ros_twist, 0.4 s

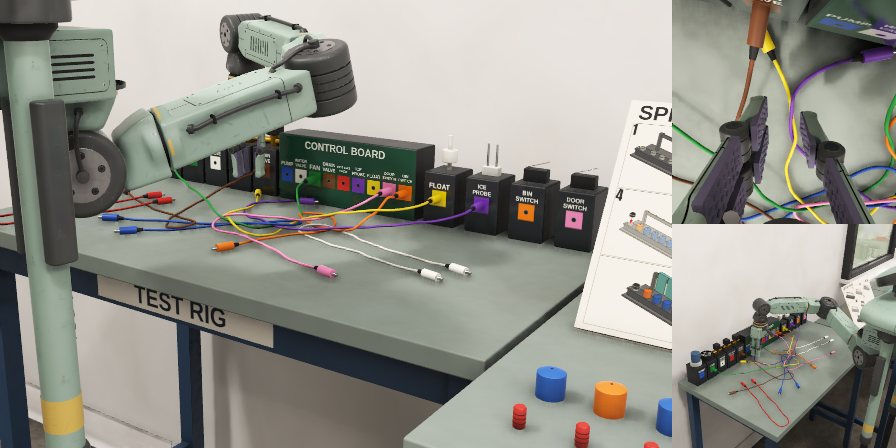R 718 219 76, 7 3 -100, 33 -94 0, 26. Base. Camera -339 -953 394, 72 65 -26, 67 -74 1

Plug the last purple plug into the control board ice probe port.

twist: {linear: {x: 0.000, y: -0.005, z: -0.005}, angular: {x: 0.01, y: -0.01, z: 0.01}}
gripper: {position: 0.026}
cmd_vel: {linear: {x: 0.000, y: 0.000}, angular: {z: 0.000}}
